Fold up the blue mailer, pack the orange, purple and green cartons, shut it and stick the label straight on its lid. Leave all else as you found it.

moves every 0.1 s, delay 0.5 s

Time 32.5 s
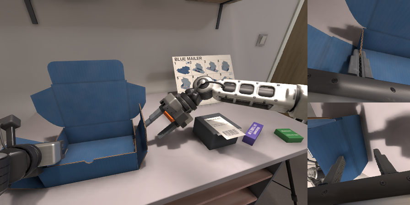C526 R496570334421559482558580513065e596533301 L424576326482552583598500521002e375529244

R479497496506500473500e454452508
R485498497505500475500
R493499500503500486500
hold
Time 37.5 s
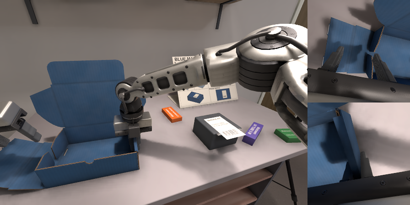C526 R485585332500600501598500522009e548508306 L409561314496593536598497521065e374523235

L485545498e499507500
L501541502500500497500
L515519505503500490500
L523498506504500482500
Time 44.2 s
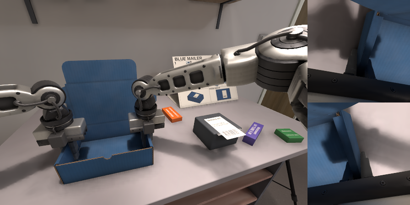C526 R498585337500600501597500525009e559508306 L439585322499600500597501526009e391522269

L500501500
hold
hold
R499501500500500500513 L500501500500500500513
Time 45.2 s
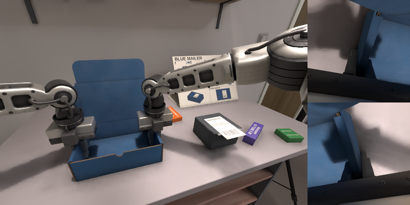C526 R501585338500600501596500526022e562507306 L444585323500600500596500526022e393521272

R501457499 L500458500
R500467500 L500466500e504484497
R499481500 L500481500
R500493500 L500493500
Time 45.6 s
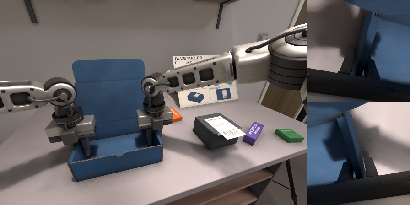C526 R501582338500600500596500526022e562507305 L444582323500600500596500526022e393521271

R500498500
hold
hold
hold
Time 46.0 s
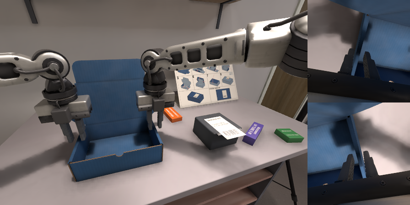C526 R502566338500600500596500526022e563500302 L444566323500600500596500526022e394514270

R500503500500500500478 L500503500500500500478
R500506500 L500506500
R500510500 L500509500
R500512500 L500511500
R500512500e499502501 L500512500
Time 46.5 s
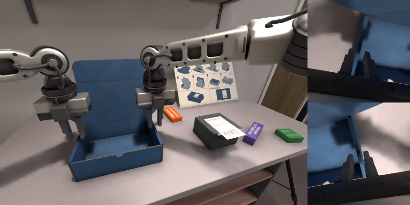C526 R502565338500600500596500526022e563500302 L444566323500600500596500526022e394513270

R501515501e498502501 L499514500
R501515501 L499514500
hold
hold
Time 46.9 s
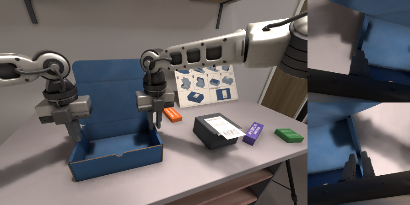C526 R501568338499600501596500526000e563501303 L444568323500600501596500526000e394515270

hold
R509496500499504499540 L497493498
R519480500499510499540 L493475495
R537477501500521500540 L481467490
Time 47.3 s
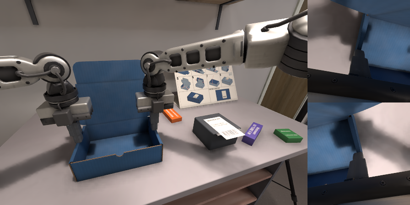C526 R501569339499600501597501526000e563501303 L444569324500600502596499526000e394515271

R553487500500529500524e540489483 L467474484
R561498504500527500500e545495483 L457486482e476500469
R562500506500521500500e548508486 L452491480e476504466
R562501507500518500500 L450493478e477509465
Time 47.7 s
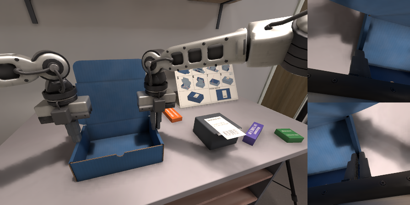C526 R504567338500600500598500522021e564500301 L443566322500600500596500526000e394514270

R562502509500517500500e543520486 L453495480e481511468
R562501509500517499500e539520485 L471497488
R563502509500517499500e535523486 L490499496
R563502509500517500500
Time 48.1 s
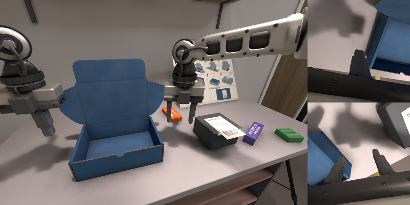C526 R529562340500600500598500483060e585498294 L426556314500600500596500526000e385514256

R562502509500517500500
R561501509500517499500
R561501509500517499500
R561503508500516500500
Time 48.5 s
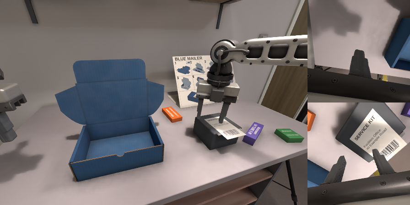C526 R553562343500600500592500461060e598504289 L413555309501600500596499526000e379517247

R557507507500515500500
R540524505500511499500 L500500500
R520538503500506499500
R507530502
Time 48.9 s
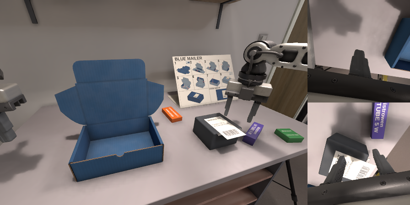C526 R579563347500600500579500439060e610512283 L413555309500600500596500526000e379517247

hold
hold
hold
R500500500
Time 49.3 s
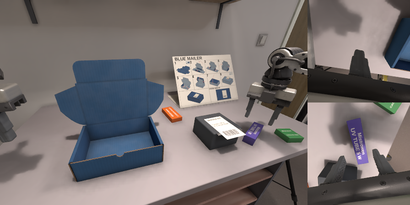C526 R599570350500600500566500425060e615517279 L413555309500600500596500526000e379517247

hold
R500506500
R500516501e502511502
R501524501e502513503
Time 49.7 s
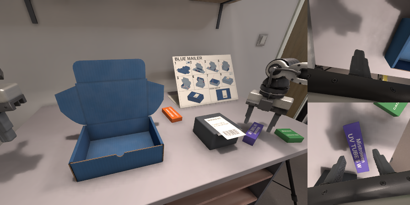C526 R600575350500600500566500425060e616520279 L413555309500600500596500526000e379517247

R501526501e502512501
R501520501500499500500e501507500
R500510500
R500502500
hold
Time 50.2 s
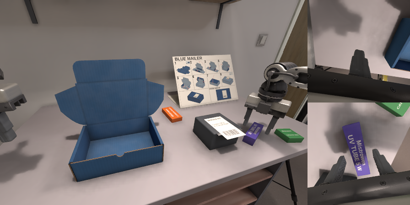C526 R601581350500600500566500425060e616523280 L413555309500600500596500526000e379517247

hold
R500500500500500500469
hold
hold
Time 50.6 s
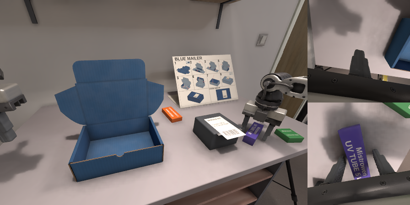C526 R601586350500600500566500425060e616525280 L413555309500600500596500526000e379517247

hold
hold
R500500500500500500495
R500486500
R500462500
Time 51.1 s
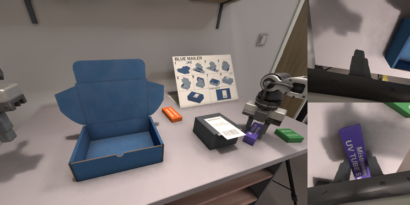C526 R601586350500600500566500425033e616525280 L413555309500600500596500526000e379517247

R496446500
R490447499500498500500
R476462498500494500500
R458480496500488500500e491487506
R445493494499483500500e488488510
R440498494499482500500e485490513
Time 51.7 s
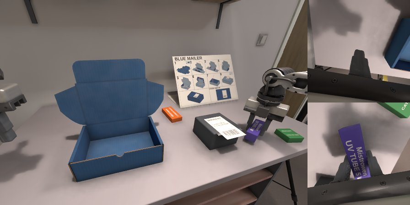C526 R601579350500600500566500425033e616523280 L413555309500600500596500526000e379517247

R439500494500482500500e483491515
R438500494500482500500e480491517
R438499493500482501500e477491519
R439500494500482501500e473490519
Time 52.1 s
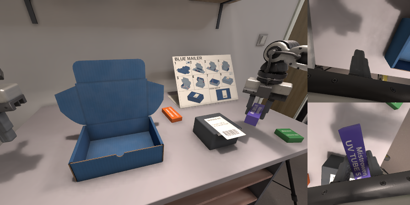C526 R587562349500600500575500434033e612516282 L413555309500600500596500526000e379517247

R439500494500482501500
R438499494500483500500
R439499493500483500500
R439499493500482501500
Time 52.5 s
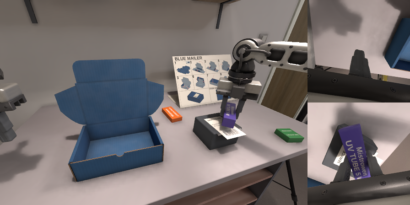C526 R561562346501600500590499457033e603512290 L413555309500600500596500526000e379517247

R439499492500484501500e458494516
R439500490500488500500e455493513
R440500488500491500500e454496510
R440500487500492501500e453499508
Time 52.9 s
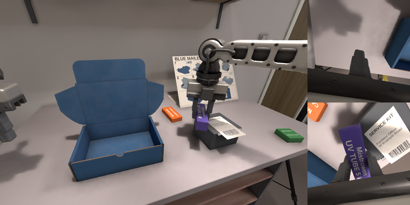C526 R535561343501600500598499481033e588508298 L413555309500600500596500526000e379517247

R440500487500492501500e451500505
R440499487500493500500
R440500487500493500500
R440500487501492501500
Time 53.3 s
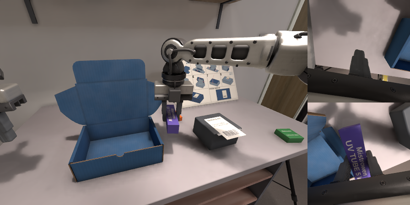C526 R509562339501600500600499503033e569507304 L413555309500600500596500526000e379517247

R441500487501492501500
R440500487500492500500
R453500489500494500500
R477500494
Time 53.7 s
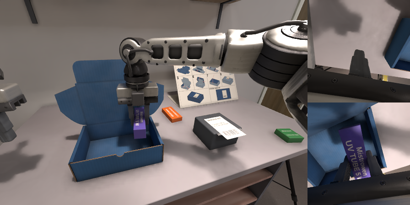C526 R486561334501600500599500513033e552507306 L413555309500600500596500526000e379517247

R496499500
hold
hold
hold
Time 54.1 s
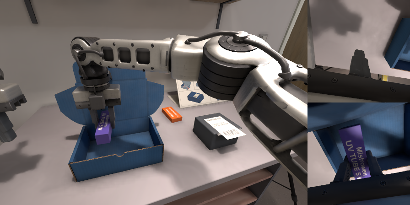C526 R461561328500600500597500524033e527511301 L413555309500600500596500526000e379517247

R500521501
R500542501
R499550501e503519508
R500544500e501516506
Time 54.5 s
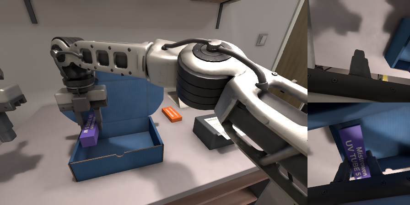C526 R455561327500600500596500526033e521512299 L413555309500600500596500526000e379517247

R500532499
R500520500
R500508501
hold
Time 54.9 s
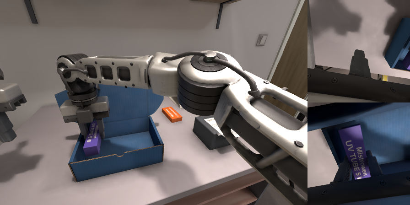C526 R455575327500600500596500526033e522518301 L413555309500600500596500526000e379517247

R500500500
hold
R500500500500500500510
R500500500500500500509
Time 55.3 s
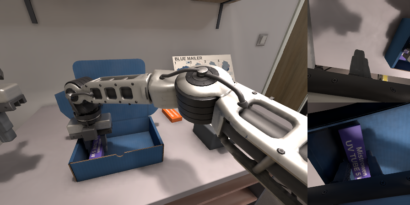C526 R455585327500600500597500526033e522522302 L413555309500600500596500526000e379517247

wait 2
R500495500
R500473498
R502451497 L501500501
R509445499
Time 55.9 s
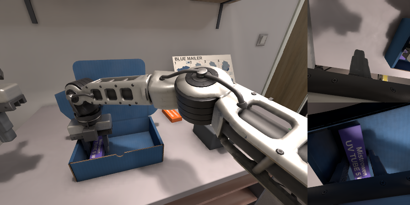C526 R455585327500600500596500526042e522522302 L413555309500600500596500526000e379517247

R519455502
R537474508501499500500
R553491514502499501500
R561499517503500501500e563489511
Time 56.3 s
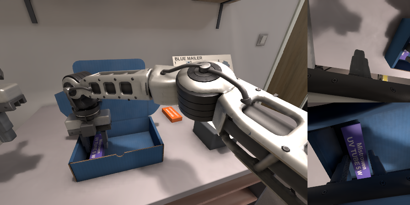C526 R455578327500600500596500526042e522520302 L413555309500600500596500526000e379517247

R562501517503500501500e561491505
R561500517502499501500e558495501
R561500517502499500500
R561500517502499500500
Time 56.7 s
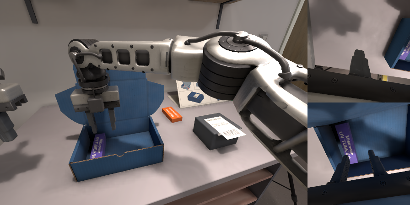C526 R470562330499600502596500527042e538509304 L413555309500600500596500526000e380517248

R561500517502499501500
R560500518502499501500
R557501520503499500500e541506487
R545503527504499500500e527506491
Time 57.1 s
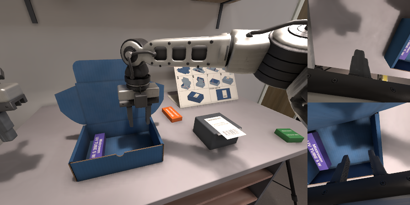C526 R493562336497600505596501528042e557506305 L413555309500600500596500526000e379517248

R530505537506499501500e512508498
R512509549508498503500e496511507
R497511558511497503500e483513513
R489512562512496503500e473515517
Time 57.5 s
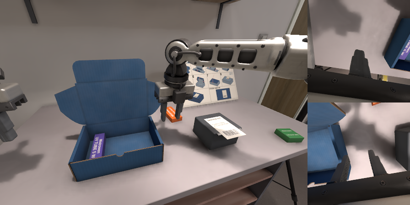C526 R518562344496599509596502529042e580509302 L413555309500600500596500526000e379516248

R487514561512497503500e469517517
R489523551510498503500e473520514
R491530537508498502500
R494522520
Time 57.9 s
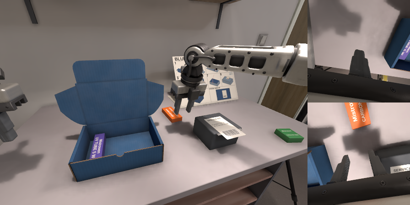C526 R529565362492598519595502532042e586513301 L413555309500600500596500526000e379517248

hold
R498499500501500501500
R499500499
hold
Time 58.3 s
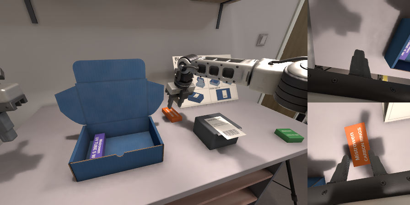C526 R525573385487594532593500536042e575520308 L413555309500600500596500526000e379516248

R500500500500500500540
R500500500
hold
hold
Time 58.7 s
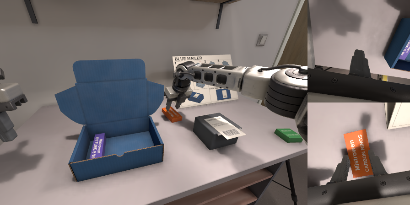C526 R523576388486593535593500537042e572524309 L413555309500600500596500526000e379516248

R500501500
R500508500
R500516500
R500520501
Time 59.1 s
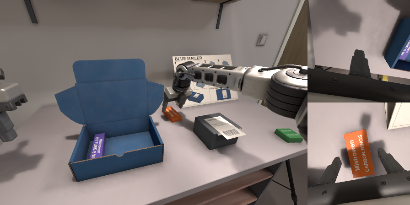C526 R523576388486593535593500537082e572524309 L413555309500600500596500526000e379516248

R500518501
R500511500
R500504500
hold
hold
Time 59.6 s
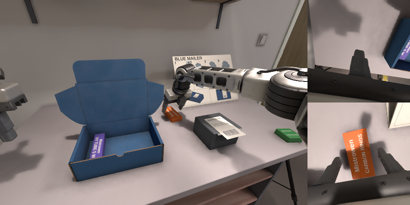C526 R523580388486593535593500537082e572525310 L413555309500600500596500526000e379516248

R499500500500500500469
hold
R500500500
hold
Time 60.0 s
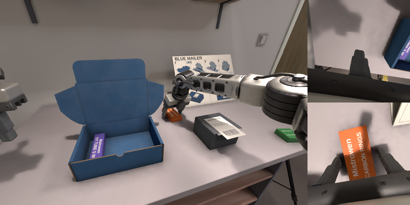C526 R523585388486593535593500537082e572528310 L413555309500600500596500526000e379516248

R501486500
R501463499500500500496
R502451491
R504458477500501500500
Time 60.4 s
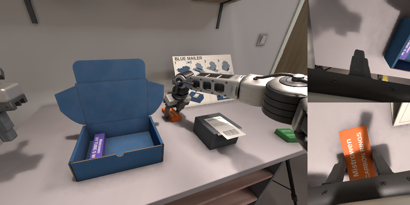C526 R523585388486593535593500537055e572528310 L413555309500600500596500526000e379516248

R507472462500502500500
R510482450500503500500e540479478
R511488443499504500500
R510491441499504500500
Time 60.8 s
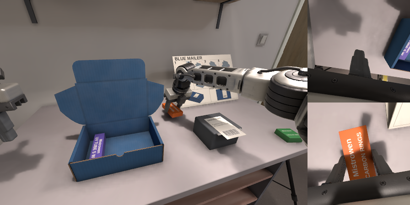C526 R524575388486593535593500537055e572525310 L413555309500600500596500526000e379516247

R503493446499503500500
R491494454499503500500
R474496464
R457498473499501500500e474485509
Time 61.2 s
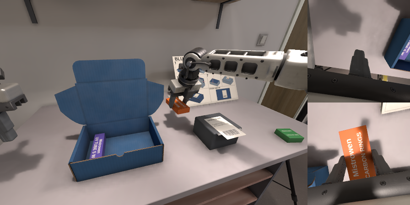C526 R527564370487592536594500533055e585515303 L413555309500600500596500526000e379517248

R447499480500501500500e461484514
R443500483500501500500e453486515
R441500484e450489514
R441500485500501501500
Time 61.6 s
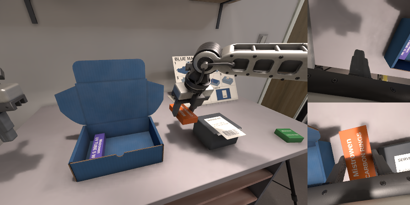C526 R524560347489593536596500529055e594510295 L413555309500600500596500526000e379517248

R454500488
R478500494
R496500499
R501500500
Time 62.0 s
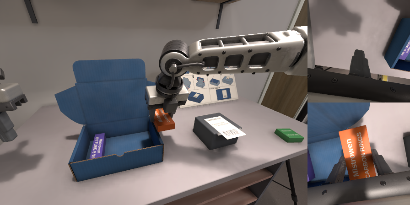C526 R501560339490593536596500527055e575503301 L413555309500600500596500526000e379516248

hold
R500511500
R501531500
R501546500
